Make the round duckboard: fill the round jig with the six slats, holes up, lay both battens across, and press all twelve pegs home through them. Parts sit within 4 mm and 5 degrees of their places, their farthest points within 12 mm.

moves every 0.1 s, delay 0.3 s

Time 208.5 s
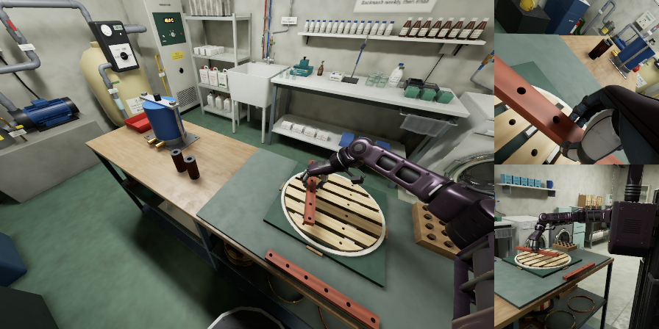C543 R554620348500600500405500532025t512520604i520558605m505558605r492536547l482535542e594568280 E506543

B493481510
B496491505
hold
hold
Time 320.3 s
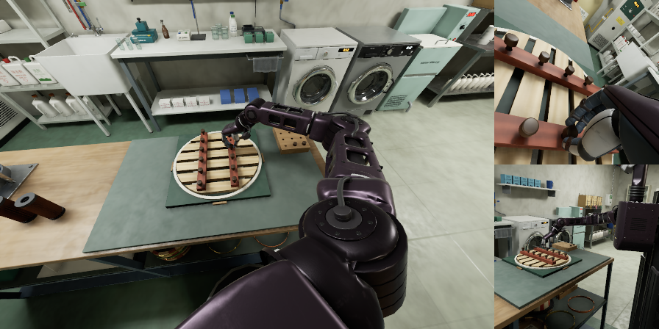C552 R479624371500600500406500534013t512525604i521550606m505551605r491536547l482535542e556573328 E462552

R508488500500502500500r500498506l501498503
R521492503500506500500m501500500l500500504
R535497505500510500500
R547499506500512500500r500500502
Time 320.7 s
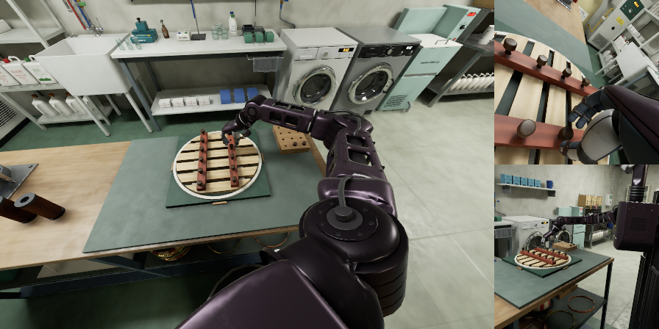C552 R479621371500600500406500534026t512520604i520559606m505558605r491536550l482533545e557572328 E462552

R552499506500513500500l500500501
R553499507500514500500
R553500507500515500500l501500501
R553500507500515500500
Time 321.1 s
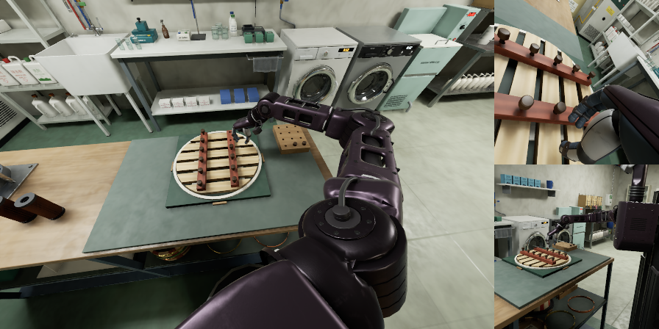C552 R492619373500600500411500545026t513520604i520558606m506558605r492534554l482533549e566568324 E462552

R554500508500515499500
R554500508500514499500
R553500507500514500500
R552502507500514500500
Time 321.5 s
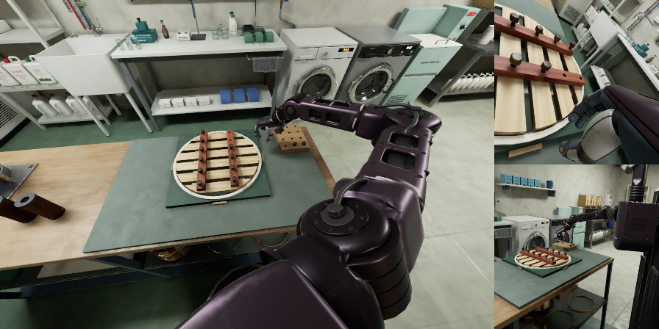C552 R514619377499600500422500563026t513520604i520558606m506558605r492534555l482533550e577560316 E462552

R549507507500514499500
R539516506500511499500
R527525504500508500500
R513526502
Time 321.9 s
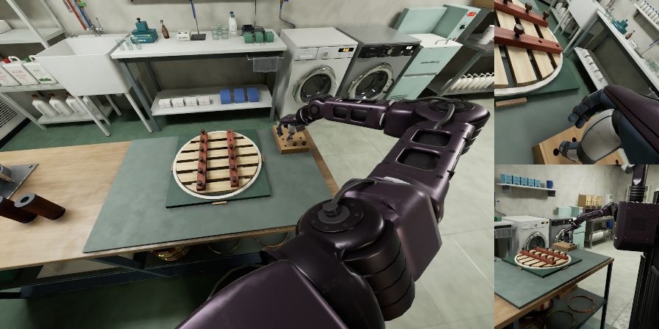C552 R536619380499600500436500577026t513520604i520558606m506558605r492534555l482533550e583552309 E462552

R503521500
R499512499
hold
hold
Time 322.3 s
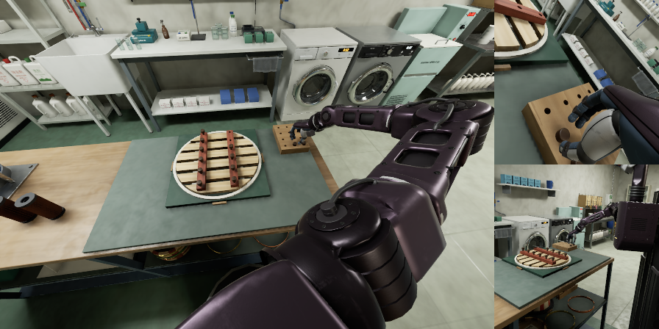C552 R549628382499600500446500584026t513520604i520558606m506558605r492534555l482533550e584552309 E462552

hold
hold
hold
R498499500
hold
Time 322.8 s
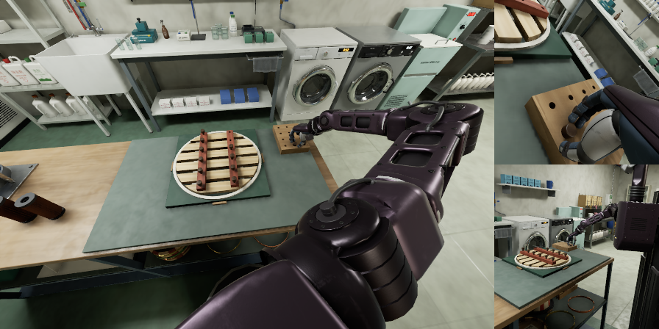C552 R549631382500600500446500584026t513520604i520558606m506558605r492534555l482533550e583554310 E462552

R498500499
R498500499
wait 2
Rt500505500i500494500m500495500
R499500499
Ri500494500m500495500
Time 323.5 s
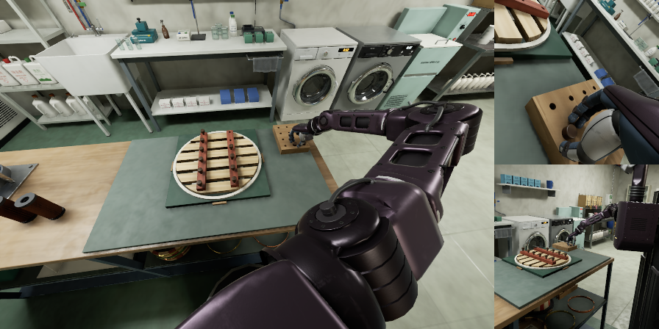C552 R548631382500600500446500584026t513520604i520558606m506558605r492534555l482533550e583554310 E462552

Rt500504500i500494500m500495500
Ri500494500m500495500
Rt500499500i500498499m500495500
Rt500503499i500497499m500498499
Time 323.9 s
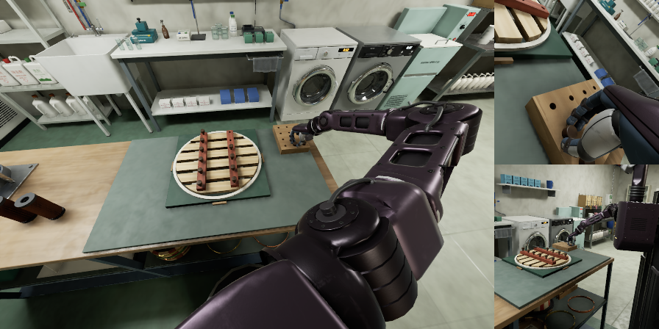C552 R548631382500600500446500584016t513524604i520552606m506553605r492534555l482533550e583554310 E462552

R499498499t501510497i499494498m499497498r500500499l500500499
R499491499t501515496i499492498m499495497r500500497l500500498
R499482499t501511497i499494498m500496498
R499471499i498493497m500496498l501500498e507493492
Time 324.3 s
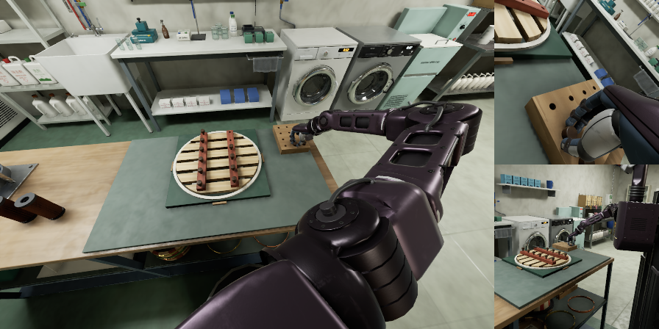C552 R548631382500600500446500584013t513524604i520550606m506550606r492534555l482533550e583554310 E462552

R497465499t501510497m500495498r500500498l501500498
R488467500500497500500t502511497r500500498
R477475501500494499500r500500498l500500498
R462486501500490500500t502512497r500500498l500500498
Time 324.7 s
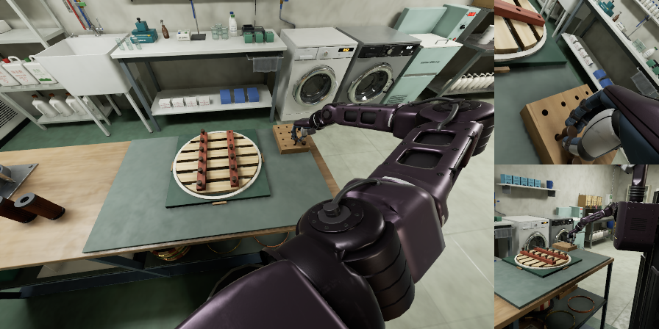C552 R548623382500600500446500584011t512526604i520549606m505550605r492534552l483533547e584551308 E462552

R451494502500488500500r500500498
R444499502500486500500t501513496i499492498r500500498l500501498
R443500502500486500500
R443499502500485500500
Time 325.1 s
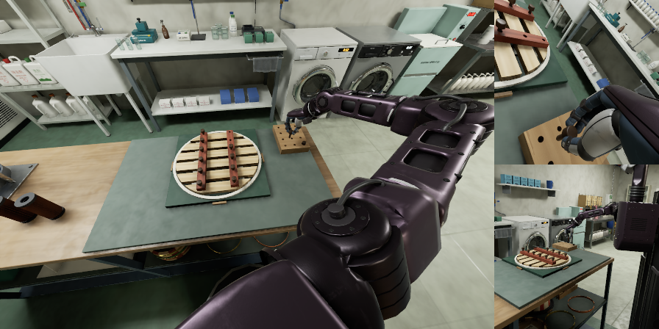C552 R537614383500600500438500578011t513526604i520549605m505550605r492534550l482533545e584551308 E462552

R444499502500485500500i498492497r500501499l500501499
R443500502501485501500
R444500502501486501500
R444499501500486500500t502512496r500501499
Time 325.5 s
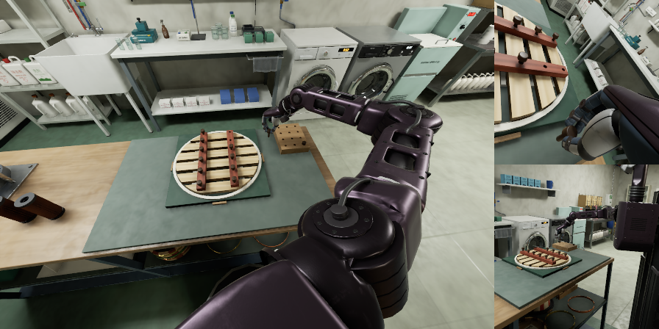C552 R515614384501600500423501564011t512526604i521549606m505550605r492534548l482534543e576560317 E462552

R445499501500486500500t502513496
R449500501500487500500
R456501501501489500500m500495498r499501500
R472503500501493500500t502514496i498491497m500494498
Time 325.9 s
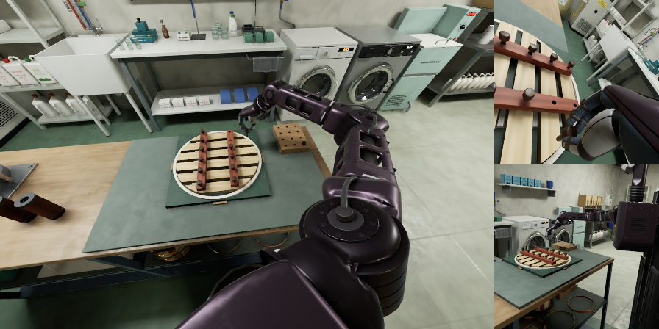C552 R492614385500600500412500547011t512526604i520549606m505550605r492535547l482535543e561568326 E462552

R486505499t502515495m500494497
R497504499500499500500
R500501499
hold
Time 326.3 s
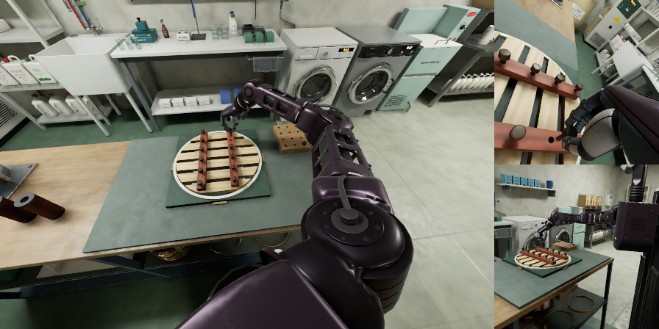C552 R477615385500600500406500534011t512526604i520549606m506550605r491536547l482535543e547572332 E462552

hold
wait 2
R501499498
hold
hold
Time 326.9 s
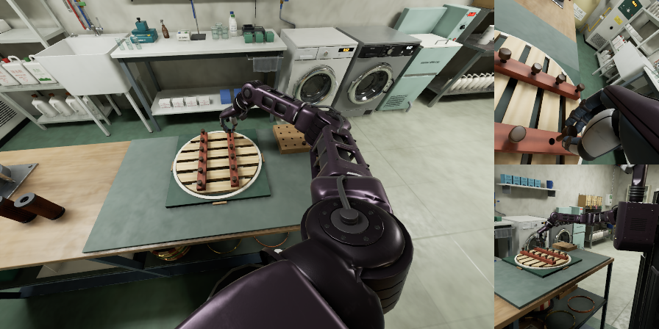C552 R477616385500600500406500534011t512526604i521549606m506550605r491536547l482535543e546573332 E462552

hold
R500503499500500501500
R500507499t503514495
R500508499499500501500
R500506499e500500500
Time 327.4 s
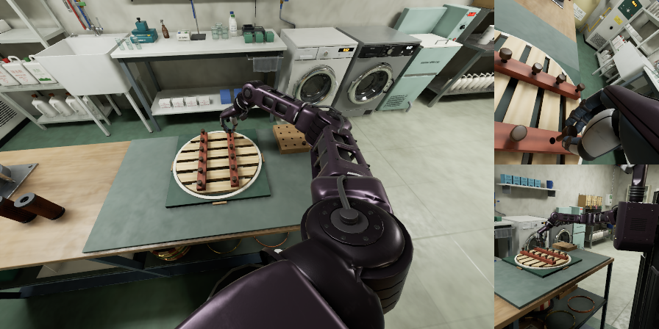C552 R477616385500600500406500534011t512526604i521549606m506550605r491536547l482535543e546573332 E462552

R500503499e500497501
Re500499500
R499499499
hold
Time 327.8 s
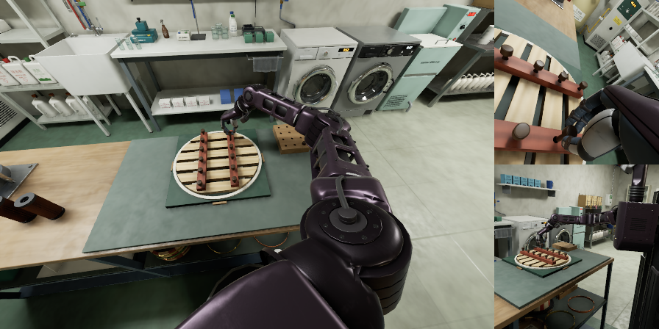C552 R477619385499600499406499534011t513526604i521549606m506550605r491536547l482535543e546574332 E462552

hold
hold
R500503499t503517494i497489495m499493497
R500507498t503519493i497487495m499492496
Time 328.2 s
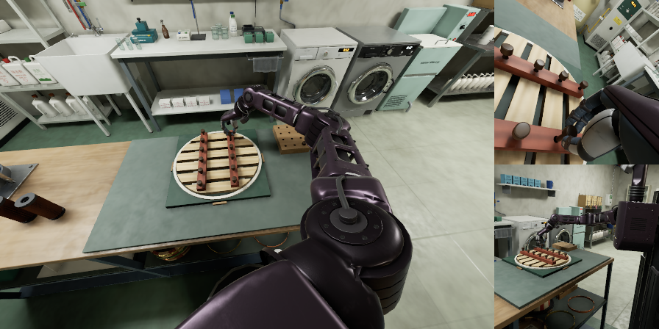C552 R477619385499600499406499534011t513526604i521549606m506550605r491536547l482535543e546574332 E462552

R499510498t503520493
R499509499
R500507499
R500506499
hold
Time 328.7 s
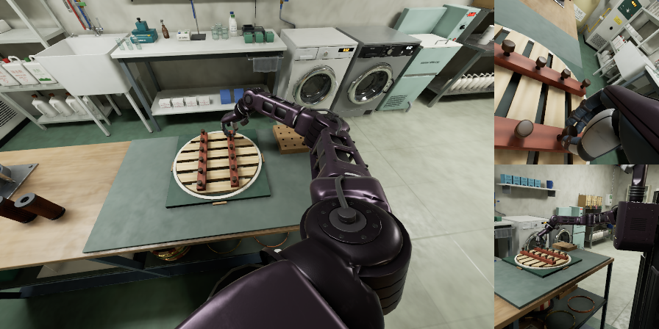C552 R477622385499600499406499534010t513526604i520549606m505549605r491536547l482535543e545575332 E462552

hold
hold
Rt502515495i498490496m500494498
R500500499t501505499i499497499m500498499
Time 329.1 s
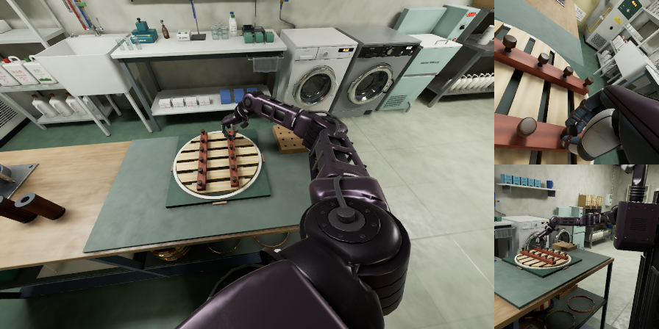C552 R477624385499600499406499534010t513527604i520549606m505549605r491536547l482535543e545576332 E462552

Rt500499500i500501500m500501500
R500499499t500497500i500503500m500503500
R500494499t500495500i500505500m500505500
R501489499t500494500i500509499m500508500r500498502l500499503
R503486499t500497500i500507499m500506500r500499503
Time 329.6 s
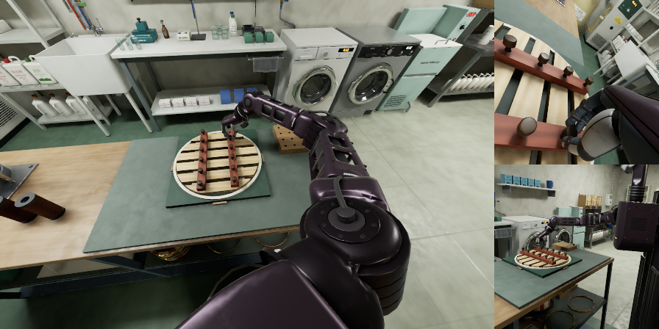C552 R477624385499600499406499534012t513525604i520550606m505550605r491536547l482535543e545576332 E462552

R508487498501502500500i500503499m500503500r500498506l501498505
R522491498500505500500l500500503
R537496498500508500500i500499500r500500503l500500502
R548499498500511500500r500500502l500500501
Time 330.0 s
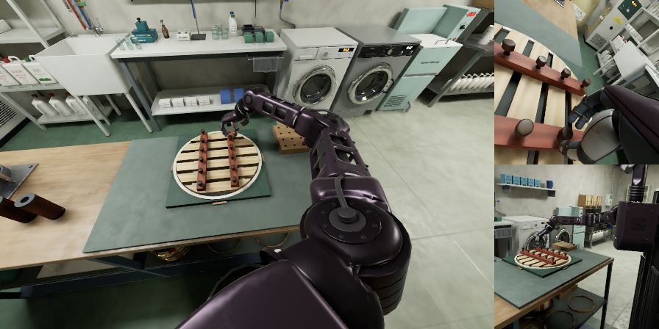C552 R477621385499600499406499534025t513520604i520558605m505558605r491535549l482534545e546575332 E462552

R552500498500512500500l500500501
R554500497500513500500r500500502
R554499497500513499500l501500501
R554499497500512499500
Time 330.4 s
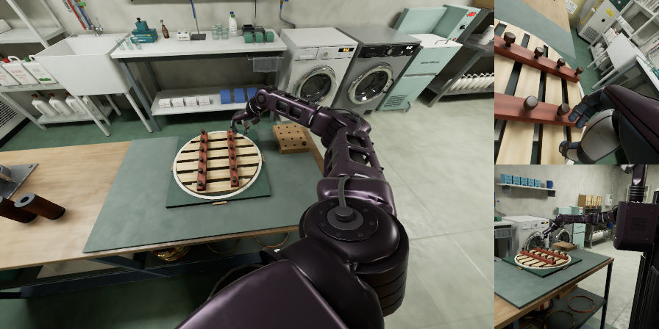C552 R490619385499600500410499544026t513520604i520558605m505558605r491534554l482534548e557572328 E462552

R554499498500512499500
R554500498500512500500l500499501
R554500498500513500500
R554500498500513499500
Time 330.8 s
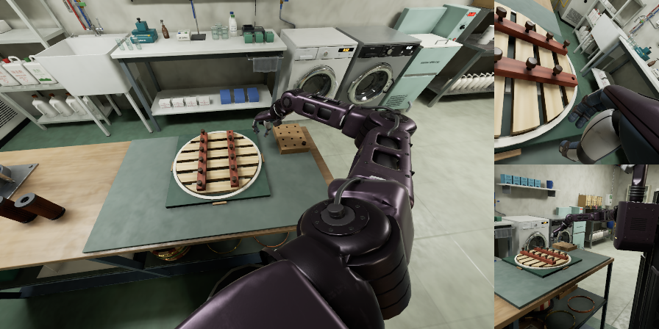C552 R513619384499600500419499559025t513520604i520558605m505558605r491534556l482533549e572564320 E462552

R553500498500512499500
R553502498500512499500
R551506498500512500500e509490489
R540516498500509500500e505500494
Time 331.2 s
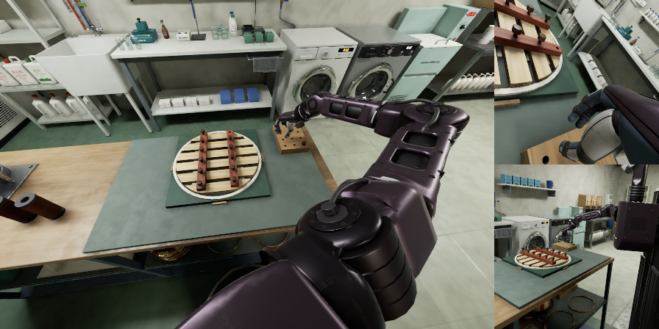C552 R535619384499600500431499573025t513520604i520558605m505558605r491534556l482532550e581555312 E462552

R527525499500506499500
R513527499
R503521500
R498512499500501500500
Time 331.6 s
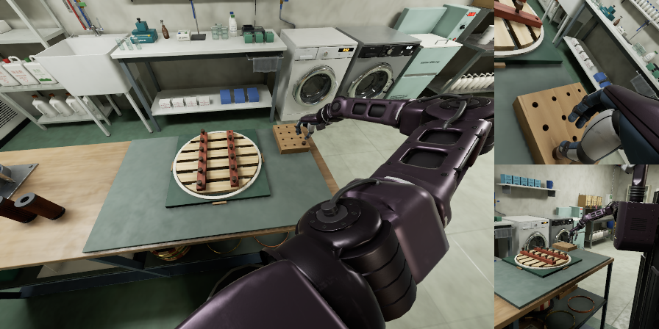C552 R555622384499600500443499582025t513520604i520558605m505558605r491534556l482532550e585550307 E462552

R498504499
hold
hold
hold
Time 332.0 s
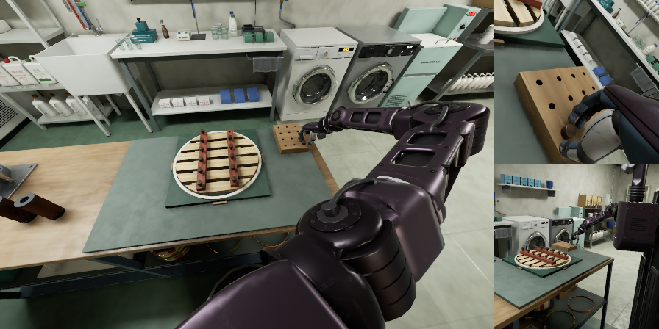C552 R559631383500600500446500584025t513520604i520558605m505558605r491534556l482532550e584553309 E462552

hold
R498499500
hold
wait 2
R498500500t500504500i500496500m500496500
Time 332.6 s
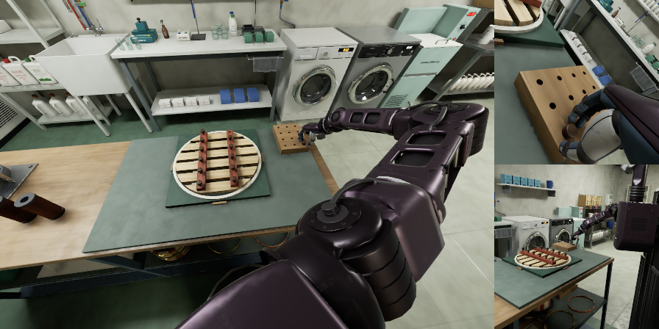C552 R559631384500600500446500584025t513520604i520558605m505558605r491534556l482532550e584553309 E462552

hold
Rt500504500i500496500m500496500
R499500499t499504500i500496500m500496500
Ri500496500m500496500
Rt500504500i500496500m500496500
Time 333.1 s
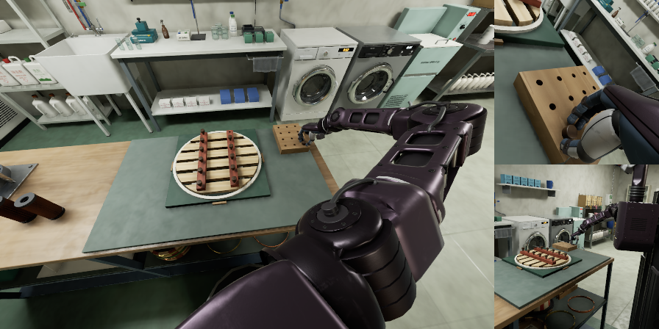C552 R559631384500600500446500584019t513523604i520554605m505555605r491534556l482532550e584553309 E462552

Rt500499500i500501500m500495500
R499498499t501504499i499499500m500499500
R499491499t501510497i499496499m500497498r500500498l501501498
R499481499t501510497i499496499m500498498
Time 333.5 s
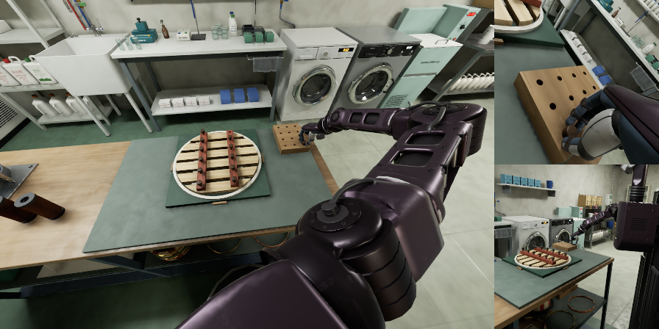C552 R559631384500600500446500584013t512525605i521551605m505551605r491534556l482532550e584553309 E462552

R499471499m500497498r500500497
R496465500500499500500t500509497i499495498m500496498l500500498
R487467502500497500500t500508498r500500498
R476474504500495500500r500500498l500500498
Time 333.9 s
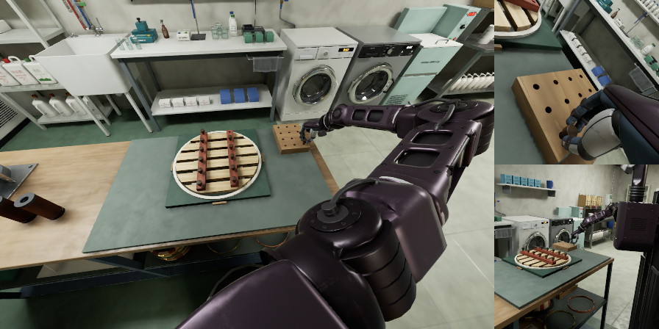C552 R559626383500600500446500584012t513527604i520551605m505551605r491534554l482533548e584552308 E462552

R461485507500492500500r500500498l500500498
R450495509500489500500
R444500510500487500500i499496499r500500498l500501498
R444500510500488500500
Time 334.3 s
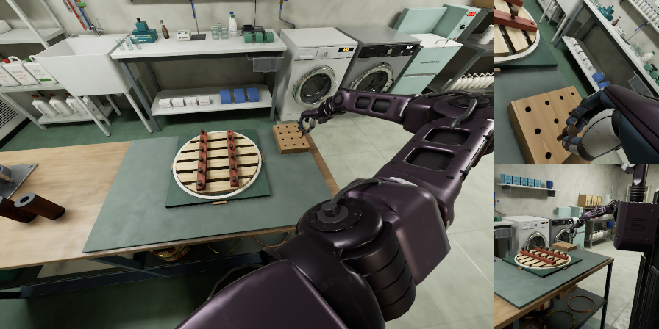C552 R552614385500600500442500581012t512527604i520551605m506551605r491534552l482533546e585548306 E462552

R443499509500488500500r500501498l500501498
R443499509500488500500
R444499509501487500500
R443499510501487500500r500501499e461519525
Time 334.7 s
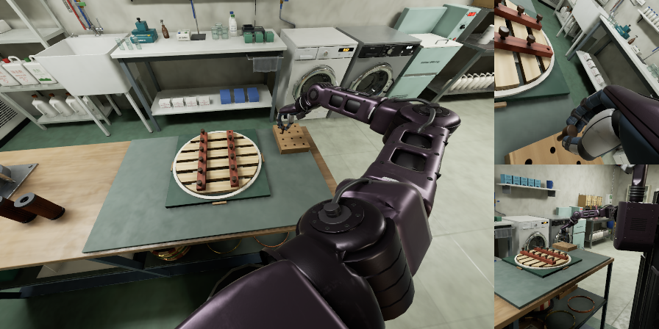C552 R530614389500600500429500570012t512527604i520551605m506551605r492534549l482534544e579557314 E462552

R443499510500488500500
R444499510500488500500
R444500509500487500500t501509497r500501499
R445499509501488500500t501511496i499494498m499495498
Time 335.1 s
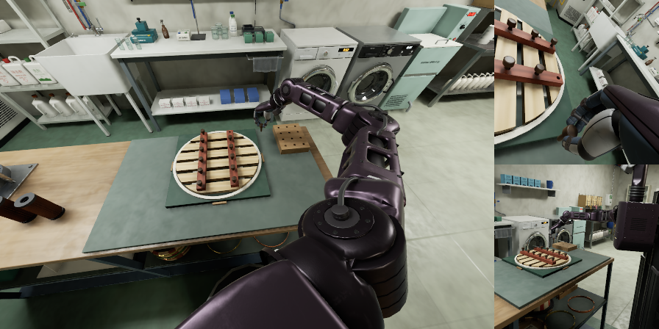C552 R507614393500600500417500556012t512527604i520551605m506551605r492535548l482535543e565568324 E462552

R448500508501489501500t501512496
R456501507501490500500t501513496i499493498m499494498
R472503504501494500500
R486505501501497500500
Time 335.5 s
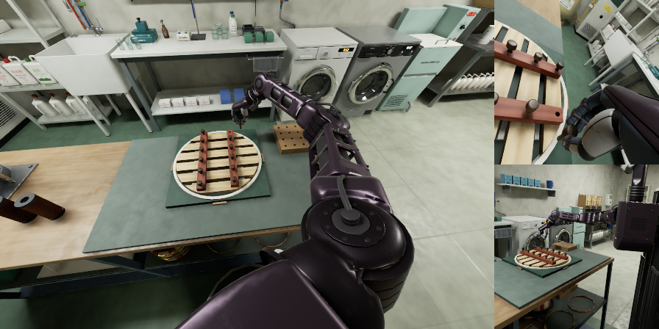C552 R485614397500600500409500541011t513527604i520551605m505551605r492536547l482535543e545572333 E462552

hold
hold
hold
hold
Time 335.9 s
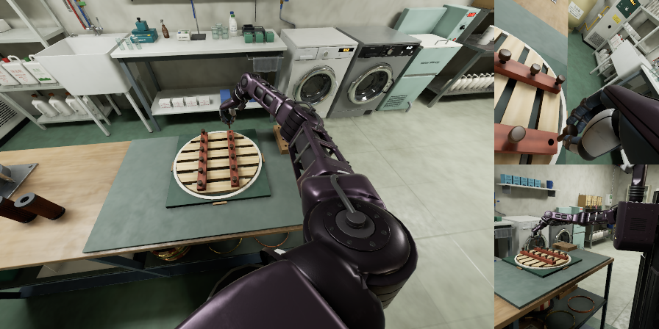C552 R475616399500600500406500534011t512528604i520551605m504550605r492536547l482535543e530572335 E462552

hold
hold
R501499498
hold
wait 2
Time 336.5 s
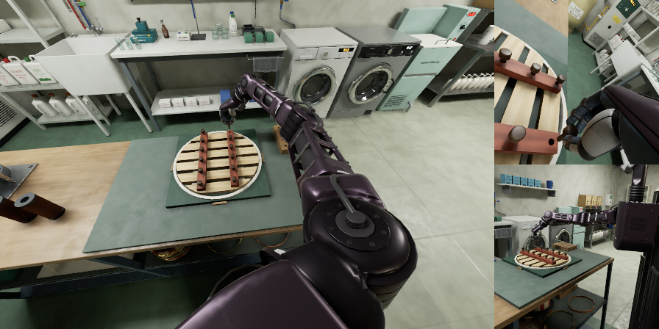C552 R475616399500600500406500534011t512528604i520551605m504550605r492536547l482535543e530573335 E462552

R501503498498500502500
R502506498497500504500
R502508498
R501506499
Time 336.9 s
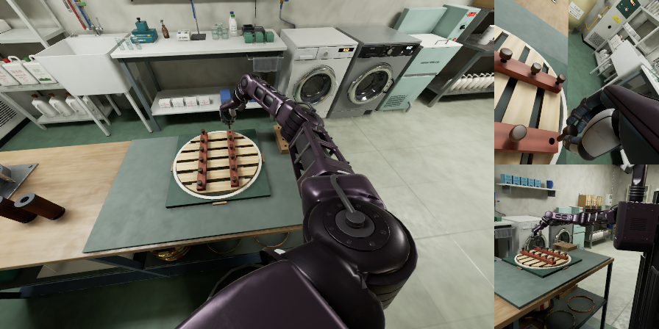C552 R475616399500600500406500534011t512528604i520551605m504550605r492536547l482535543e530573335 E462552

R500503498500500501500
Rt500512496i499492497
R500499499500500500500
R500499499
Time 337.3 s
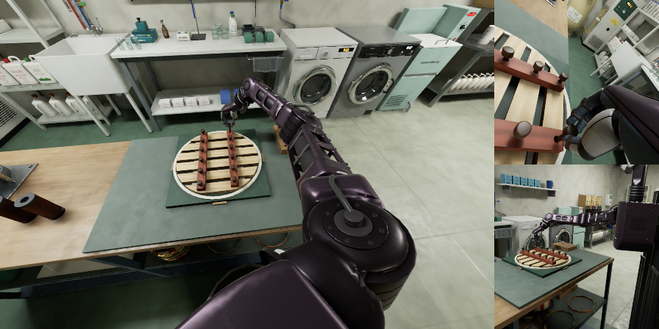C552 R476619399496600498406497534011t512528604i520551605m504550605r492536547l482535543e530574335 E462552

hold
R499501498t502516494i498491497m500492496
R499505499t502517494m500491496
R499508499t502518494i498490497
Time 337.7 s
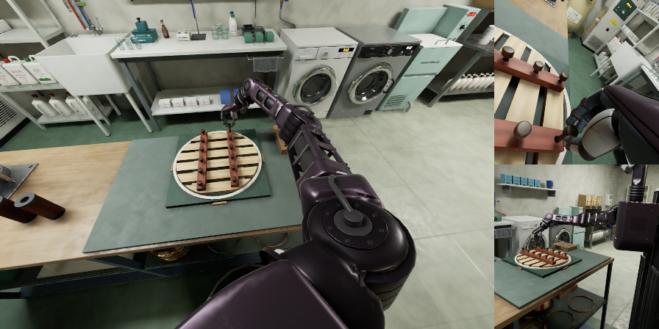C552 R476619399496600497406497534010t511528604i520551605m504551605r492536547l482535543e529574335 E462552

R500509498i498490496m500491496
R500508498
R500506498
R500505499
